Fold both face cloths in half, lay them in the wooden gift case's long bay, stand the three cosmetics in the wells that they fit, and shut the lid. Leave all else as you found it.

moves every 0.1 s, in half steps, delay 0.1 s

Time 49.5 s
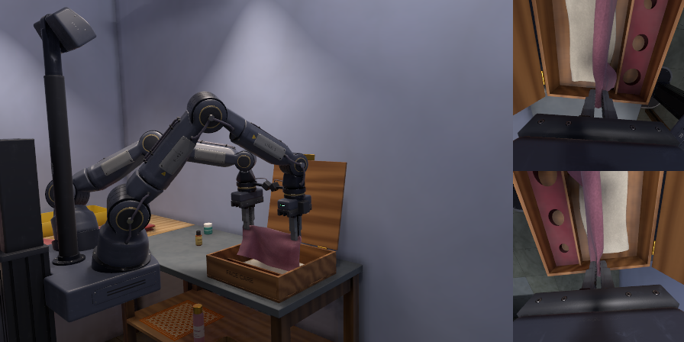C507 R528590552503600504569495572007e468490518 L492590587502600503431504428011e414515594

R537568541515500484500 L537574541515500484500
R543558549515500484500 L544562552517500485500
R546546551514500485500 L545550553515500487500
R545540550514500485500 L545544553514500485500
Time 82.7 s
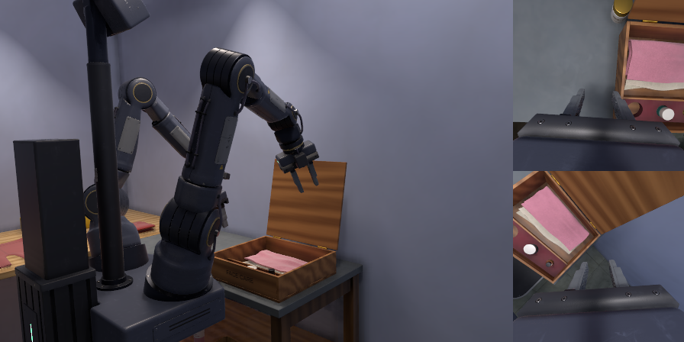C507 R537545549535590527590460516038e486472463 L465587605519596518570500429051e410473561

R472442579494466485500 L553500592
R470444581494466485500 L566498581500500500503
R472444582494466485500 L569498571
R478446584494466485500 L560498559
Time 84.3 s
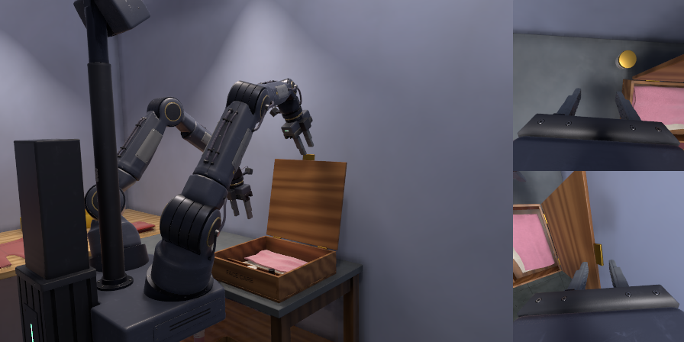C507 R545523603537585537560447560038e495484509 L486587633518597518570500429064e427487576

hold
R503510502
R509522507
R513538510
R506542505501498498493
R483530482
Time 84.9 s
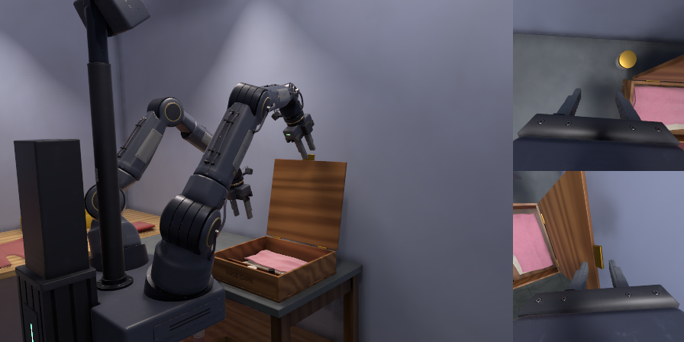C507 R546527605537585537560447560038e496486510 L486587633518597518570500429064e427487576

R461506459501500498489
R448494447500500500500
R444494444499500502488
R443498440
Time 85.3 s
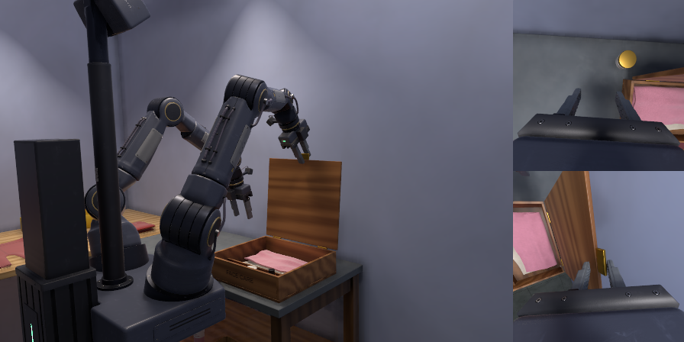C507 R541530599538584539559446560028e493480501 L486587632518597518570500429064e427487576

R438500437
R431506429
R426516425 L500498500
R423530423 L506500505
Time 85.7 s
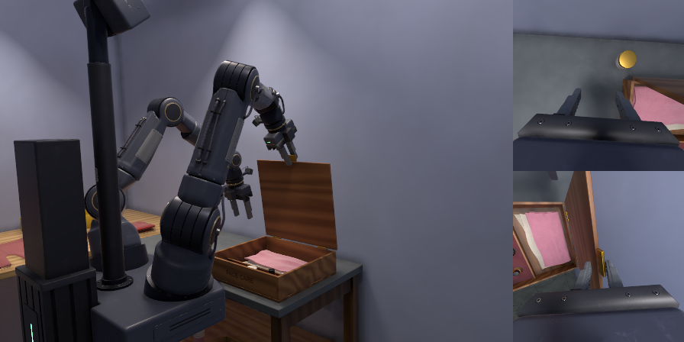C507 R528531586538584538560447560026e488474487 L486587633518597518570500429064e427487577

R425540424500500500503 L516502512500498500504
R428550426 L534506521
R431558429499500502508 L552512525501496498511
R436566435497500500500 L570522511
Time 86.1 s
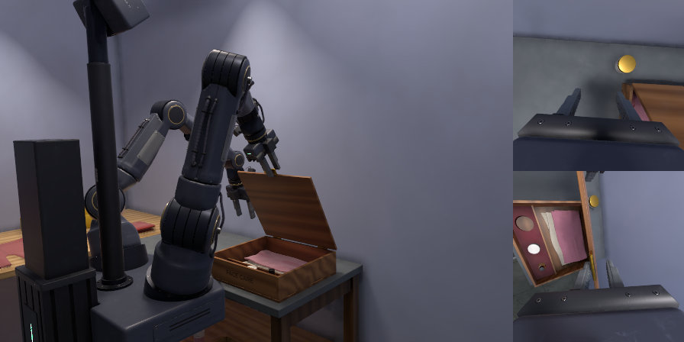C507 R512539570538584539559446560029e484471471 L490588635518597518571500429068e431490578

R438574437497500500507 L582530495
R443582440 L579542486500500500500
R448588447500500500508 L567550486
R454596454 L553554490
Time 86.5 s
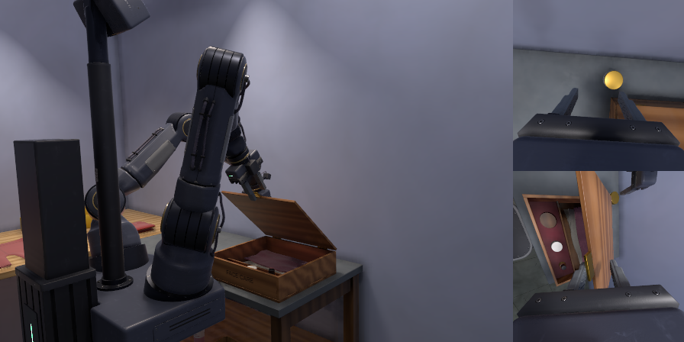C507 R499555557538585538559447560042e482471464 L505594636518597519572500430075e442501580

R461596462500500500507 L539550495501500498503
R469594468e485494562 L525540497
R474588475 L515526497
R482566484 L507510498
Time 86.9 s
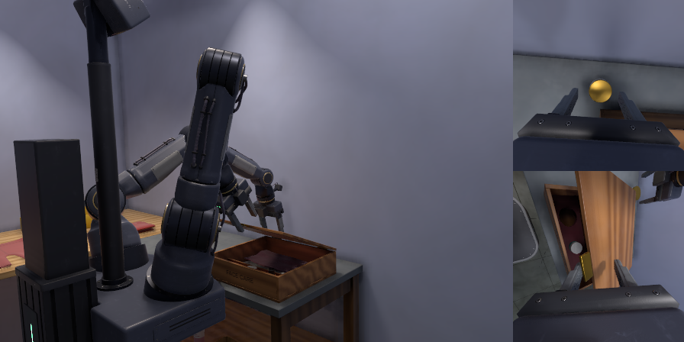C507 R491575548538584538559446560058e481471472 L515605634518597519572501430078e450511580

R489542489 L501502498
R494518495
R497504498499500502503
hold
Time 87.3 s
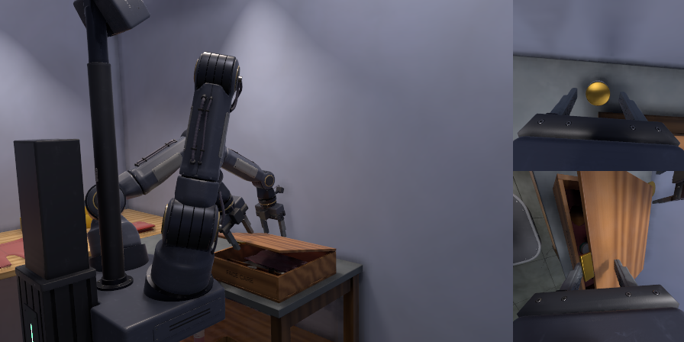C507 R489586546538584538559446560057e478471482 L516607634518597519572500430078e451512580

R500498500
hold
hold
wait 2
L502510501
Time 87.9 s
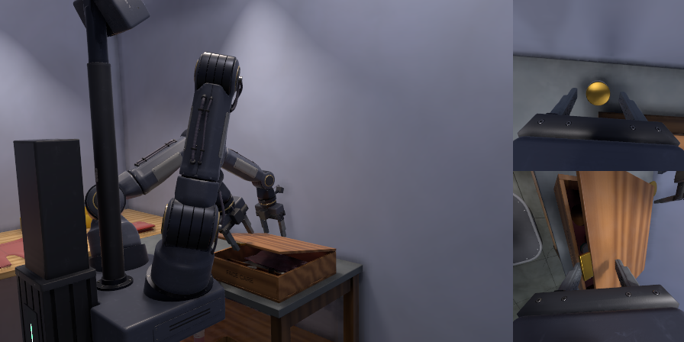C507 R489586546537585537560447561061e478471482 L516607634518597519572500430078e451512580

L503520502
L502530501
L503530500
L501528498
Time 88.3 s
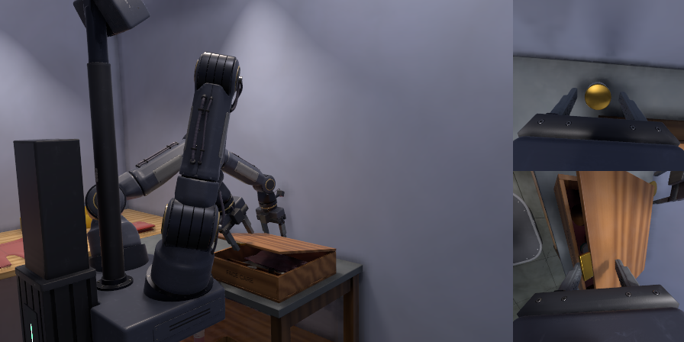C507 R489586546537585537560447561061e478471482 L516611635518597519572500430078e452515581

L498520499
L498512499
hold
hold
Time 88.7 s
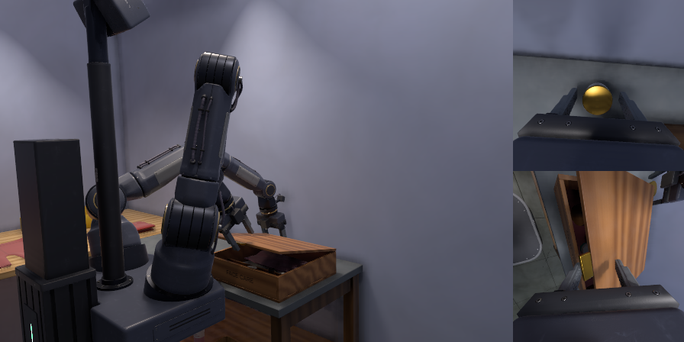C507 R489586546537585537560447561061e478471482 L517616635518597519572500430078e453518582

L497496500500500500460
L497498500500500500460
L498498499500500500460
hold
L498498499500500500460
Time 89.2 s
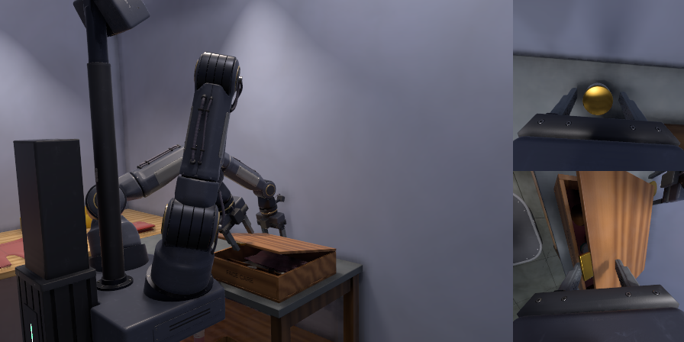C507 R489586546537585537560447561061e478471482 L517615635518597519572500430075e453518582

L498498499500500500460
L498498499500500500490
L498498499500500500490
L498498499500500500490
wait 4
R502486501501500498496 L498486499
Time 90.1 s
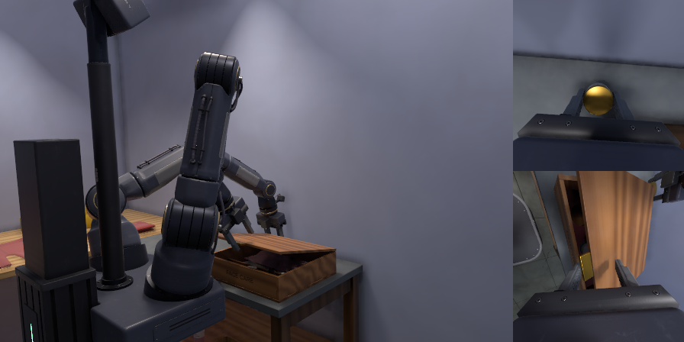C507 R489586546537585537560447561061e478471482 L517615635518597519572500430051e453518582

R505470506503500500490 L498468499
R512442514 L500440500
R518418522503500500485 L498418499
R528404529 L494398501
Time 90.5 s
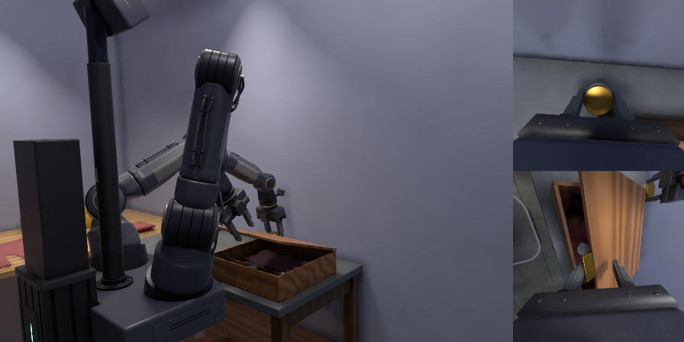C507 R490577547537585538559447560045e480470475 L517607635518597519572500430051e452515581

R533400536500500500492 L483398499
R540400543 L446422504
R544406547501500498495 L414456504
R552410553501500498500 L390476501
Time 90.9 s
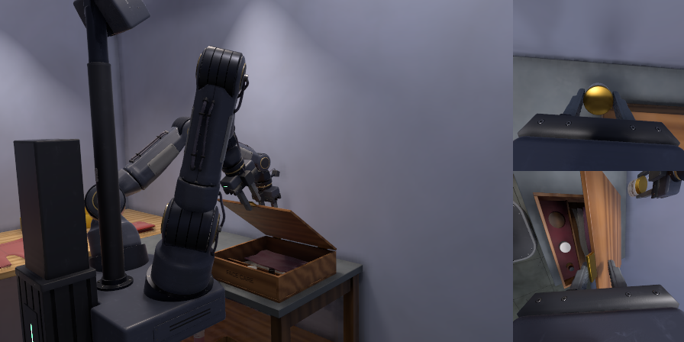C507 R498557555537585538559447560030e482471464 L509589635518597519572500430051e445503579

R556418559 L389486490500502500500
R561426562 L395490469e433440479
R565434566501500498496 L400492450e436442468
R567444567 L412492431e439446461
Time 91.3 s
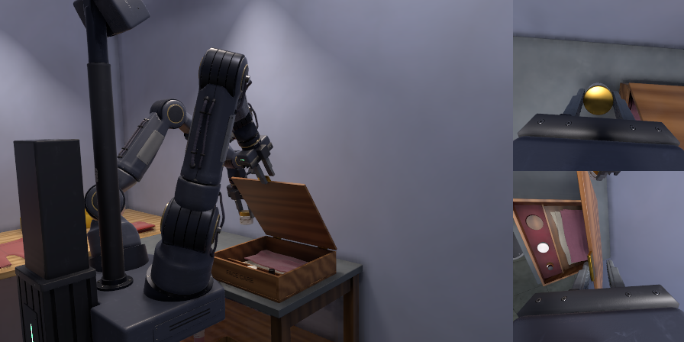C507 R510541568537585538559447561026e483471469 L487587632519596519571500430051e430488577

R569450571 L418492423e439450458
R567462570 L423492417e439456455
R561472562 L427492415e440462453
R546480546 L441492406e446468448
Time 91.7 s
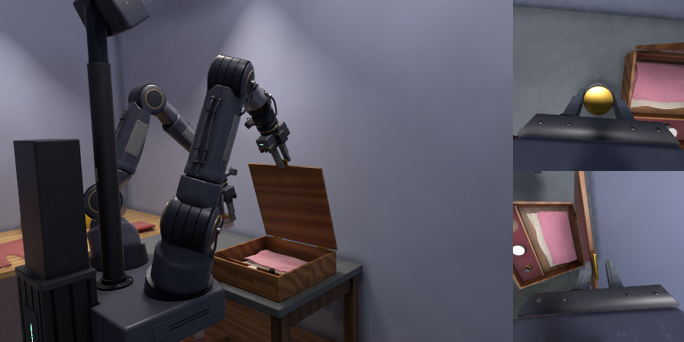C507 R525531583537585538559447561026e486473483 L470585616519596519571500430051e416477568

R528488526 L462492399e458476447
R511494511 L489494393e479482443
L515496393e501490440
L538496393e519496439
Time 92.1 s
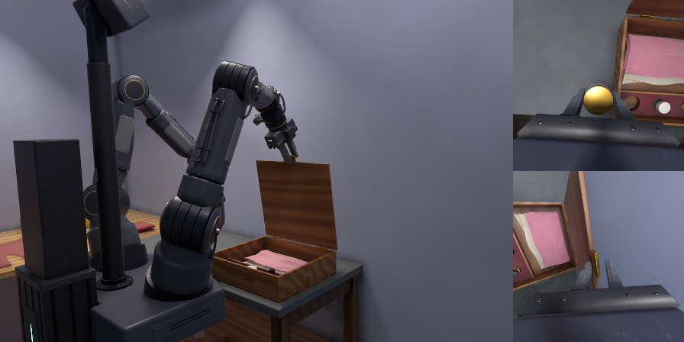C507 R530529589537585538559447560026e488475490 L463584594519596519571500430051e406472556

L549496401e529502444
L551496408498500499500e530504448
L544498420e526506454
L533498442
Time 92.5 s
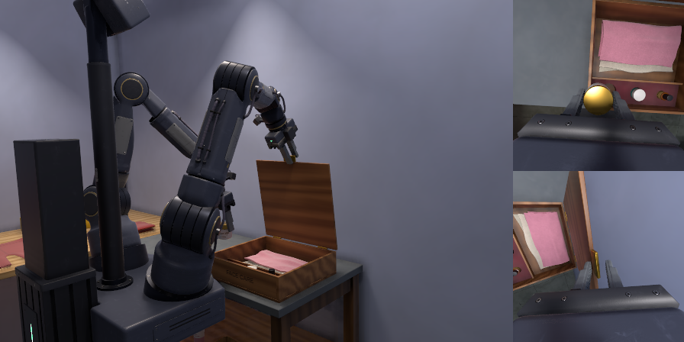C507 R530530588538584538559446560026e488475490 L473584574518597519571500430051e411471544

L520498465
L508498483
hold
hold
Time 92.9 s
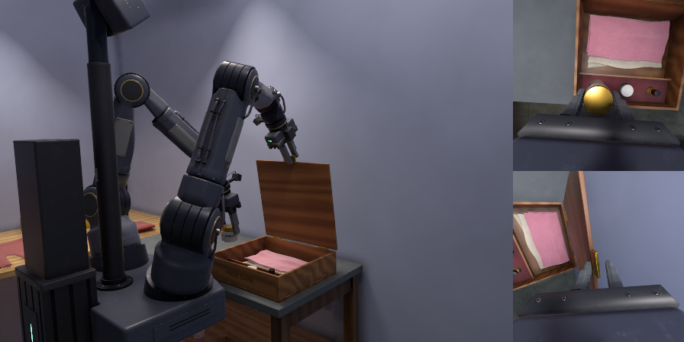C507 R530530589538584539559446560026e488475490 L477584568518597518571500430051e414472538

L498498499
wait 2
L498506499
L497520500
L497542500
L497560500
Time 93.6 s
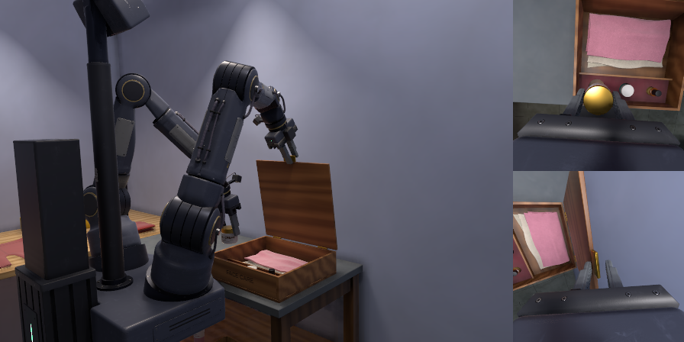C507 R530529588538584539559446560026e488475490 L477586568519597518571500430051e415473538

L496570502
L496572502
L496562499
L496546499
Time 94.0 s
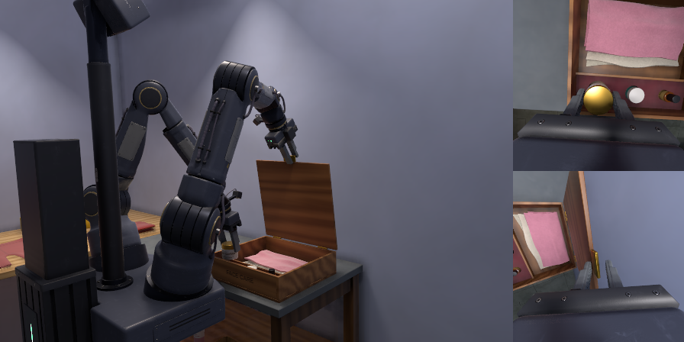C507 R530530588538584539559446560026e488475490 L477601568518597518571500430051e428478539

L498532499
L498520499
L498508499
hold
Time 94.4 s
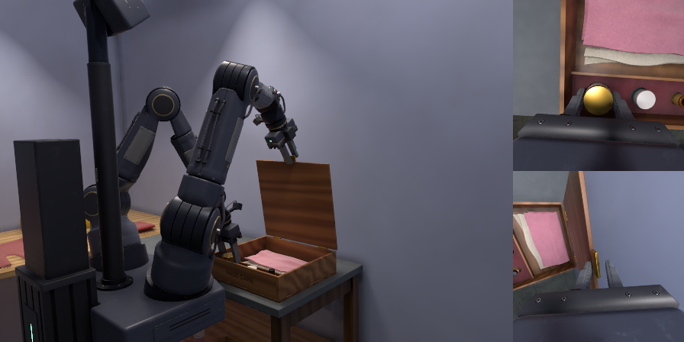C507 R530530588538584539559446560026e488475490 L477609568519597518571500430051e435482540

hold
L498510499
L498520499
L498520499
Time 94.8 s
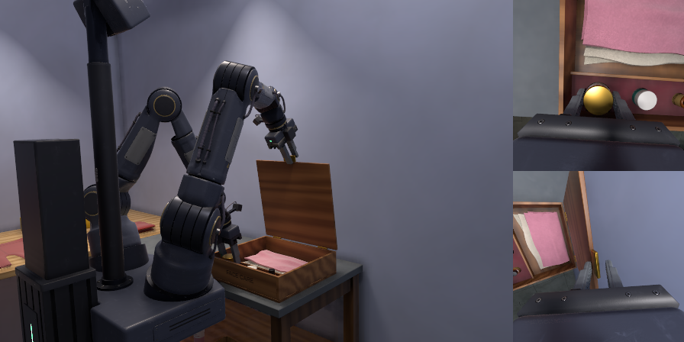C507 R530529588538584539559446560026e488475490 L477610568519596519571500430051e436483540

R498498499 L498514499
hold
L500502500500500500513
hold
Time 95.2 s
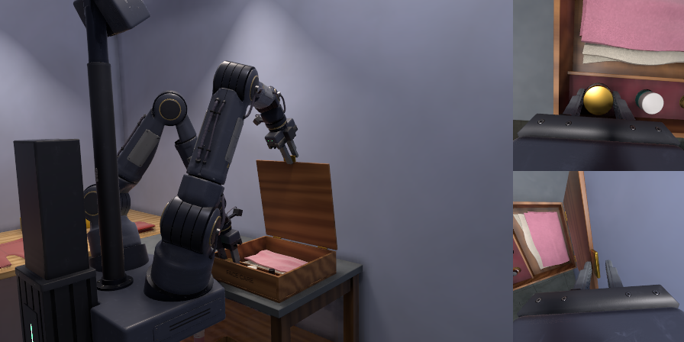C507 R530529588538584539559446560026e488475490 L477613568518597519571500430051e439485540

hold
hold
L497500500
hold
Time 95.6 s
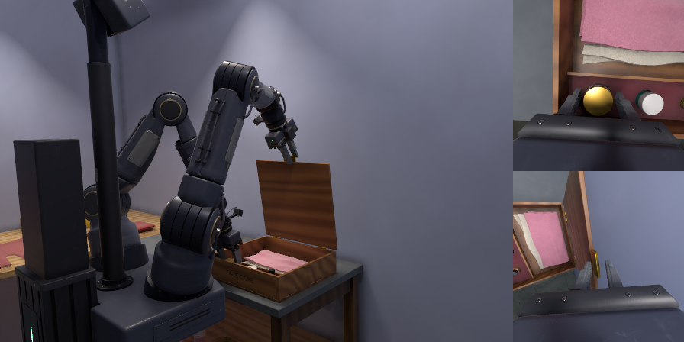C507 R530530588538584539559446560026e488475490 L477614568518597518571500430064e439485541

L498496499
L498486499
R495498496 L498470499
R487500490 L498444499
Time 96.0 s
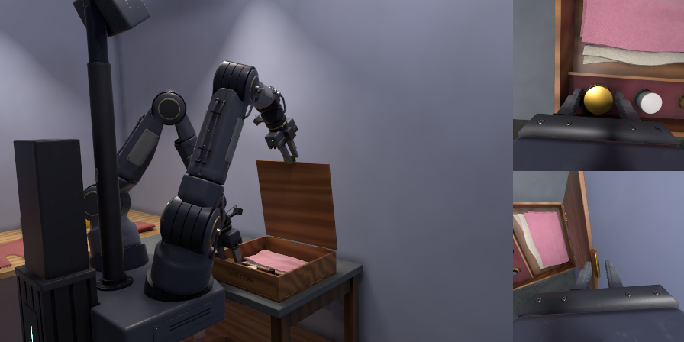C507 R530530588538584539559446560026e488475490 L477612568518597518571500430064e438485541

R476504479499500502500 L497420500
R455514460 L489406507
R437522444 L480406520
R429532432500500500503 L457430543
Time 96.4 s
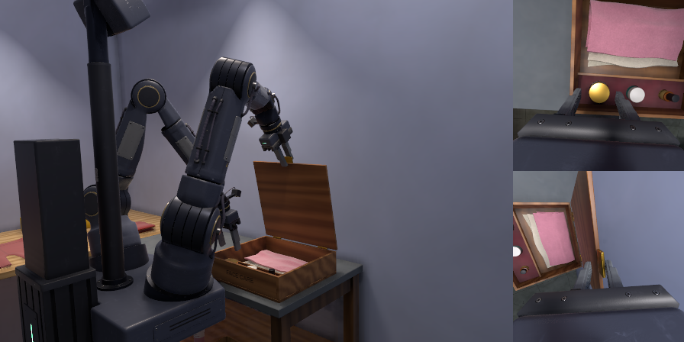C507 R524532582537585538559447560026e487473485 L476595569519597518571500430064e424476539

R425542427499502502504 L435460564
R428552426 L423482577
R432560432498500499509 L423490577
R436568435 L422490578
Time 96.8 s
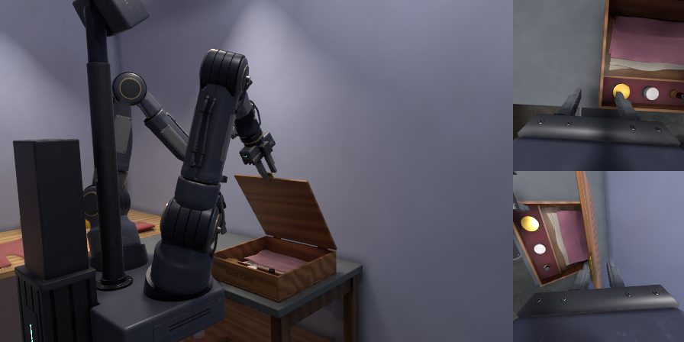C507 R509542567537585538560447560035e483471471 L463587583519597518571499430064e408471548

R440574441499500502507 L423490577
R444582444 L426492572
R448590447500500500509 L435494564
R456594456 L454494543
